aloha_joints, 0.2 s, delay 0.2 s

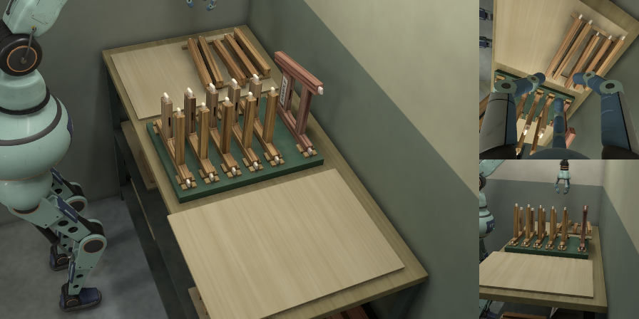R joints -13 33 69 -1 73 19, 574 133 292, 0 0 -100, 99 -10 0, 51, tips 0 -34 147, 29 17 146, -29 16 146. Torso joints 308. Base. Camera -33 -1422 1315, 32 62 -72, 92 -39 7
[-0.229, 0.569, 1.209, -0.019, 1.269, 0.335, 0.36, 0.000, -0.034, 0.147, 0.029, 0.017, 0.146, -0.029, 0.016, 0.146, 0.308, 0.000, 0.000, 0.000]

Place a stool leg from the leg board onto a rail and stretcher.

[-0.226, 0.570, 1.207, -0.018, 1.270, 0.332, 0.36, 0.000, -0.034, 0.147, 0.029, 0.017, 0.146, -0.029, 0.016, 0.146, 0.308, -0.001, 0.012, 0.000]
